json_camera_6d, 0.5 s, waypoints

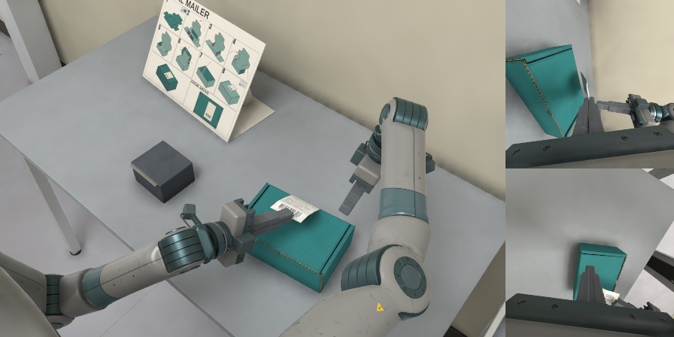R 205 85 1101, -28 67 68, -51 50 -70, 0. L 70 102 1078, 77 -18 62, 20 -85 -49, 0. Base. Camera 1038, -1 -66 -75
{"right": {"position": [0.205, 0.085, 1.101], "rotation": [0.813, 0.544, -0.209, -0.513, 0.499, -0.698], "gripper": 0.000}, "left": {"position": [0.070, 0.102, 1.078], "rotation": [-0.613, -0.498, 0.613, 0.195, -0.848, -0.493], "gripper": 0.000}, "base": [0.000, 0.000, 0.000]}

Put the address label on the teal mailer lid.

{"right": {"position": [0.139, 0.081, 1.140], "rotation": [0.813, 0.543, -0.209, -0.513, 0.498, -0.699], "gripper": 0.000}, "left": {"position": [0.064, 0.150, 1.106], "rotation": [-0.613, -0.498, 0.614, 0.196, -0.848, -0.492], "gripper": 0.000}, "base": [0.000, 0.000, 0.000]}
